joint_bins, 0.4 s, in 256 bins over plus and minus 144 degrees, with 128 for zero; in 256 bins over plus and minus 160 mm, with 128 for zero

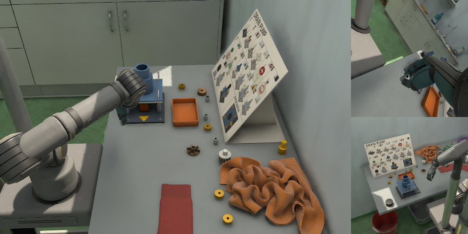R joints -89 -55 -57 126 -10 74 -66, 269 103 103, 0 0 -100, -31 95 0, 7, tips 13 30 104, 17 51 105, 4 47 104. Torso joints 373. Base. Camera 410 -754 809, 1 77 -63, 100 -3 -1

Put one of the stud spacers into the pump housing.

130 134 132 128 129 119 140 0 128 128 128 128 128 128 128 128 128 129 128 128 128
